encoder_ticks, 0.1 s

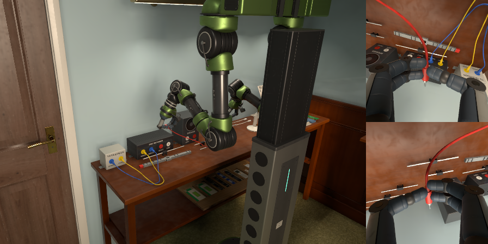R joints -5 -18 128 -31 -96 -85, 399 -227 199, 29 18 -94, -1 98 19, 1, tips 0 -8 127, 12 8 130, -12 12 131. L joints -5 -15 134 -31 -105 -88, 401 223 245, 30 -20 -93, -2 98 -21, 1, tips 0 8 126, 12 -9 130, -12 -12 130. Torso joints 789. Base. Camera -716 1005 820, 73 -58 -37, -61 -79 2
1991,1839,3503,1697,954,1082,1,0,-8,127,12,8,130,-12,12,131,1990,1873,3571,1698,856,1050,1,0,8,126,12,-9,130,-12,-12,130,789,0,0,2048

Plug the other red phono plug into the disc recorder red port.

1992,1839,3503,1699,953,1081,0,0,7,116,12,-5,122,-12,-4,122,1990,1872,3571,1697,863,1046,0,0,-12,109,12,10,117,-12,10,117,789,0,0,2048
